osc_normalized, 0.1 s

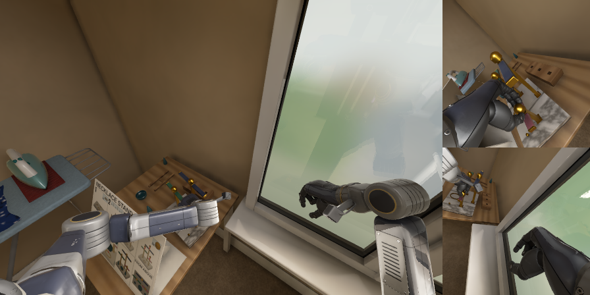R 422 -241 1063, 0 0 -100, 91 42 0, 11, tips 15 29 124, 15 65 125, 6 43 74, -10 40 66, -22 39 60. L 491 151 878, 6 10 -99, -76 -64 -11, 18, tips 16 -30 124, 24 -63 125, 6 -63 126, -10 -41 58, -21 -40 53. Base. Head 4 39. Camera 119 6 1543, 77 6 -63, 7 -100 0

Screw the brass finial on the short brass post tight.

[0.001, 0.002, 0.000, 0.000, 0.000, 0.000, 0.78, 0.000, 0.000, 0.000, 0.000, 0.000, 0.000, 0.000, 0.000, 0.000, 0.000, 0.000, 0.000, 0.000, 0.000, 0.000, -0.002, 0.000, -0.001, 0.001, 0.000, -0.289, 0.94, 0.000, 0.000, 0.000, 0.000, 0.000, 0.000, 0.000, 0.000, 0.000, 0.000, 0.000, 0.000, -0.001, -0.004, -0.008, 0.000, 0.000, 0.000, 0.000, 0.000]
